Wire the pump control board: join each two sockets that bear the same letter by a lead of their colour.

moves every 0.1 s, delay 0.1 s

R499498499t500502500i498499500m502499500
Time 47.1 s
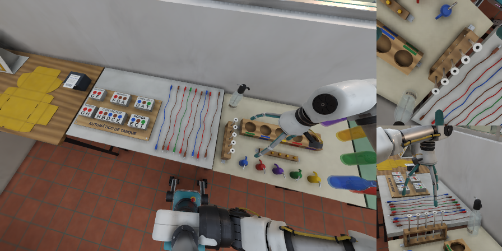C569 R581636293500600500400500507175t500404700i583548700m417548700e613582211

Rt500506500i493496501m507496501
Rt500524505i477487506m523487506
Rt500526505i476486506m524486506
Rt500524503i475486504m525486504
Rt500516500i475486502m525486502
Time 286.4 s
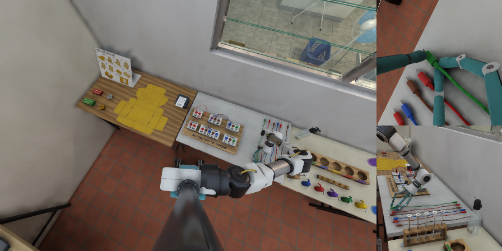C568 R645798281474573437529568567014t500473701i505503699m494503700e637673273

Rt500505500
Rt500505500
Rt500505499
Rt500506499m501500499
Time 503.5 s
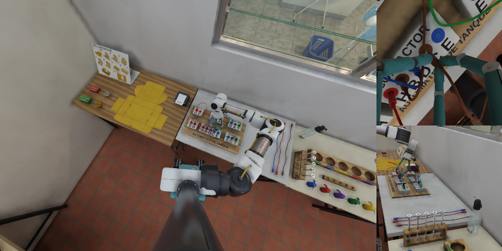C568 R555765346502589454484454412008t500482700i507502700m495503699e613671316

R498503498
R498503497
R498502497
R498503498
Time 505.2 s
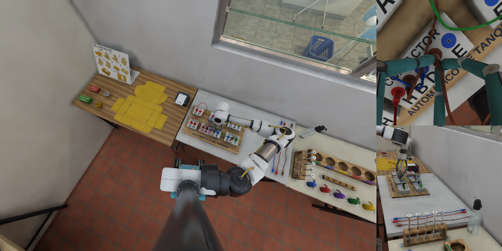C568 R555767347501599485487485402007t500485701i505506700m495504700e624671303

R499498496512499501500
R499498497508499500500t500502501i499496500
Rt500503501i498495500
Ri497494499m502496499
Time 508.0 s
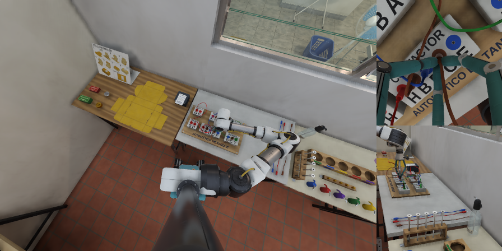C568 R555767347500600500488500401002t500491700i509504700m496500699e628672297

R498510497
R499510498
R500511497t500506498
R500513497i496494498
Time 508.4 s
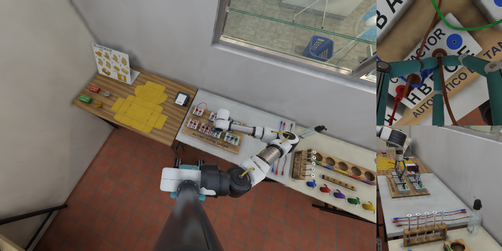C568 R554768347500600501488501401002t500492699i509504699m496500699e628673298

R500514496e500503498
hold
Rm502497499
R501504498
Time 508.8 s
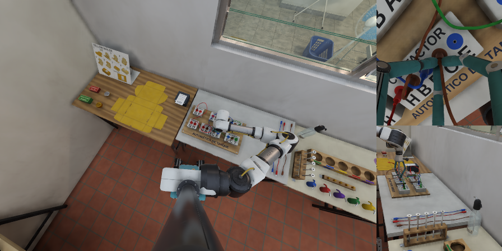C568 R554770347500600501488501401002t500492699i509505699m496500699e628673298

R501499499
R501498499
hold
hold
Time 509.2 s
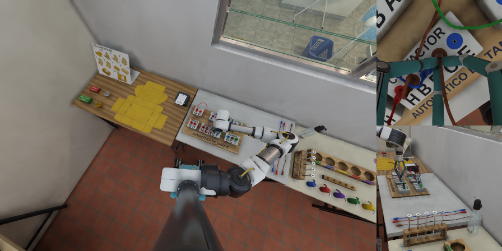C568 R554770347500600500488500401002t500492699i509505699m495500699e628673298

hold
Rt500497499i503502499m498503499
hold
Rm497504500
Rt500497499i504502501m495504501
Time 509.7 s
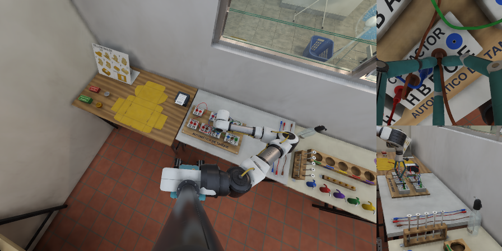C568 R554770346500600500488500401006t500489698i510506698m494502698e628673297

Ri502501501m495503501
Rt500497500i501500501m495503501
Rt500494501
Rt500493501
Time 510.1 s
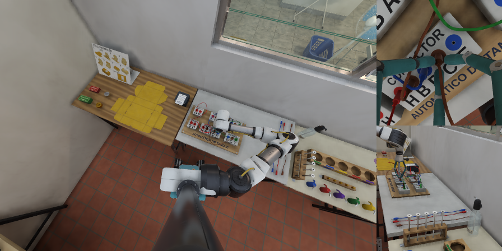C568 R554770346500600500488500401015t500486698i513507699m489506699e627673297

Rt500493501i500501500
Rt500493501
Rt500493501
Rt500494501
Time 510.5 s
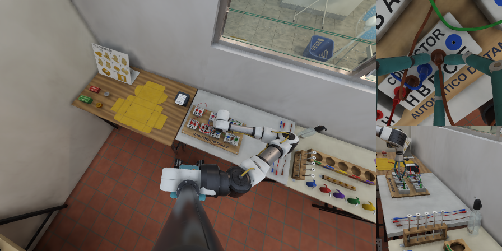C568 R554770346500600500488500401022t500477699i513508699m487507700e627673297

Rt500494500
Rt500495500
Rt500495500
Rt500494500
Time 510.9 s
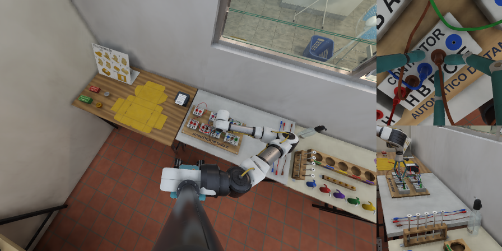C568 R554770346500600500488500401028t500469700i513508699m487507700e627673297

Rt500494500
R498499500t500495500
Rt500496500
Rt500498500
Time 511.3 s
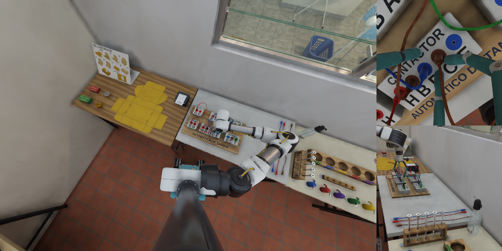C568 R554770346500600500488500401033t500462700i513508699m487507700e627673297

hold
hold
R499486499
R499472499
R499455499
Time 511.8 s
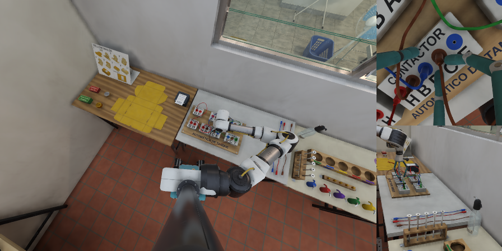C568 R554770346500600500488500401034t500460700i513508699m487507700e627673297

R499444499
R499436499
R499431500
R499429503e505467499
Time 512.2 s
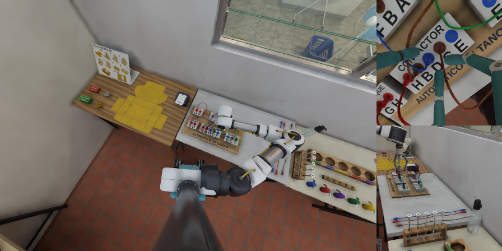C568 R554753347500600501488501401034t500460700i513508699m487507700e629666296

R501428505500502500500
R508431506500508500500
R517436504499516500500
R532454497499525500500
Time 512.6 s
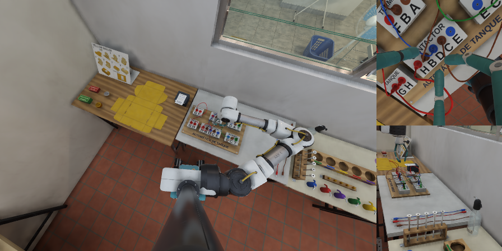C568 R555730348500600501485501401034t500460700i513508699m487507700e631655296

R546473489500532500500
R556492481500537500500
R561502475500539499500
R561508471500540499500
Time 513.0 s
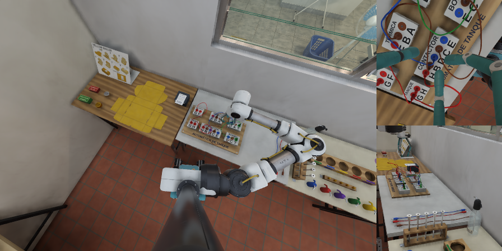C568 R568719346500600501454501411034t500460700i513508699m487507700e636651284

R560509468500539499500
R559509465500539499500
R558509463500538499500
R557509461500538499500
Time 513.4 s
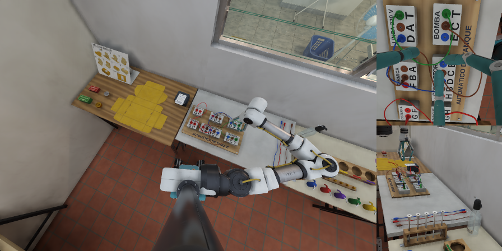C568 R588722337500600501420501440034t500460700i513508699m487507700e642652263

R557509460500538499500
R556509459500538499500
R555509458500538499500
R553509456500538499500e490498436
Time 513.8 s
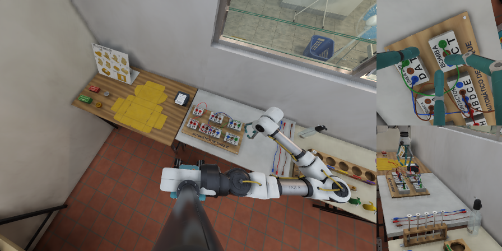C568 R608725325501600501402501480034t500460700i513508699m487507700e643652240

R551509454499539499500
R547510452499540499500
R544510450499540499500
R541510450500540499500e480499449
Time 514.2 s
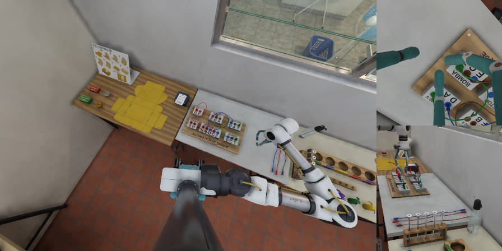C568 R625730311501600500403501524034t500460700i513508699m487507700e639651220

R539509450500540499500
R538510453500540499500
R540511455499540499500
R542514459499539499500e485499474
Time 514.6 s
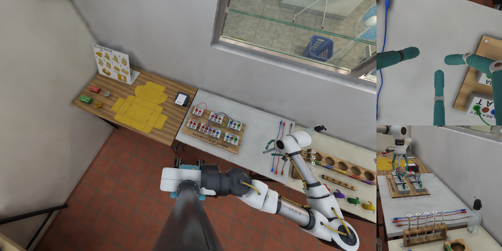C568 R639734295502600499423502564034t500460700i513508699m487507700e632651204

R545516462499539499500e488502480
R547522464499540500500e492504487
R547527466500540500500e495503492
R544534469499540499500e499505498
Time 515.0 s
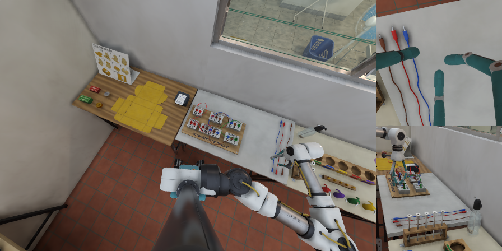C568 R654740282501600497459503591034t500460700i513508699m487507700e628651197

R540540473499540499500e503507504
R533548478499539499500e507510510
R527554482500538499500e509510514
R518558487500532499500
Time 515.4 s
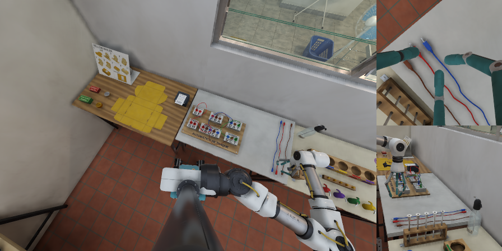C568 R668753273499600496504504600034t500460700i513508699m487507700e628653196

R511559492500525499500
R505553496500515499500e512511523
R501543499e511511521
R499527500e507509514
